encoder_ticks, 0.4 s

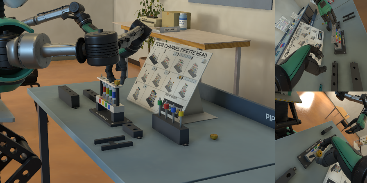R joints 103 44 -90 93 127 -76 -67, 465 -83 171, 1 1 -100, -37 93 1, 34, tips 15 22 125, 24 71 126, 6 71 125, -10 40 66, -21 39 60. L joints 89 69 -66 106 106 -72 -24, 490 219 217, 0 -1 -100, -49 87 -1, 33, tips 15 -23 125, 23 -71 125, 6 -71 126, -10 -40 66, -21 -39 60. Torso joints 231. Base. Camera -206 -1621 548, 43 87 -24, 90 -44 0
3218,2554,1019,3110,3497,1188,1289,34,15,22,125,24,71,126,6,71,125,-10,40,66,-21,39,60,3059,2829,1301,3253,3257,1231,1776,33,15,-23,125,23,-71,125,6,-71,126,-10,-40,66,-21,-39,60,231,0,0,2048

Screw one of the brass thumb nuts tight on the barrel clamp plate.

3223,2337,1005,2881,3509,831,777,34,15,22,125,24,72,126,6,72,125,-10,40,65,-21,39,60,3059,2830,1302,3255,3258,1230,1776,34,15,-23,125,23,-71,125,6,-71,126,-10,-40,66,-21,-39,60,231,0,0,2048
